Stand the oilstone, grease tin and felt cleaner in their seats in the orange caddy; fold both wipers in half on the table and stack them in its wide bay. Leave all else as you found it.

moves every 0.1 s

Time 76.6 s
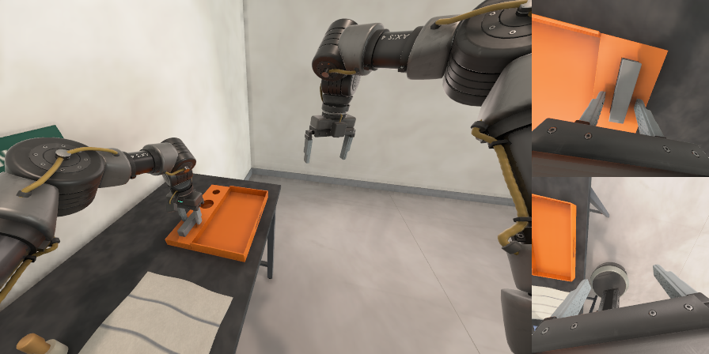C533 R545562367500600500598500520110e573495311 L429625364500600500403500523052e415538305

hold
L500500500
hold
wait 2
L499483497500496500500
L496466493500492500500
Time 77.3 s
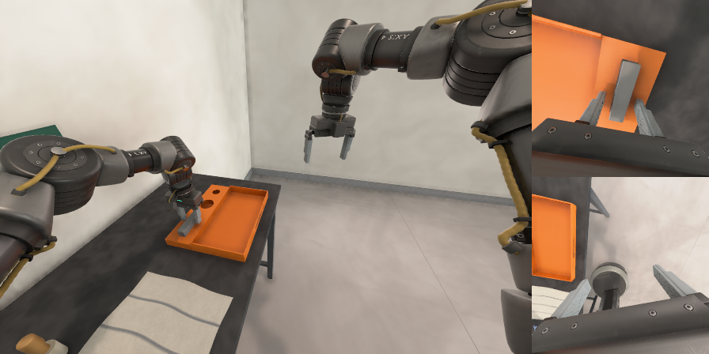C533 R545562367500600500598500520110e573495311 L429621363500600500402500520052e415537305

L490460484500487500500
L484467472500483500500
L478473464500480500500e455474476
L475478460500480500528e454474471
L475481458499480500500e457478470
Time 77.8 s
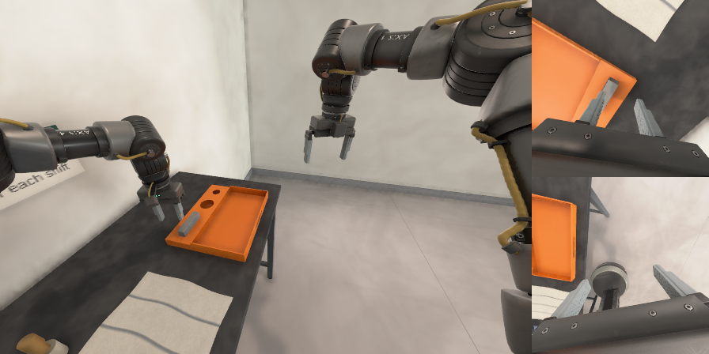C533 R545562367500600500598500520110e573495311 L420607348500600501401500490057e397523295

L475482458499480499500e461478468
L475485458499480499500e463481467
L475488456499480500500
L474493455499480500500
L474496456499480500500e465495464
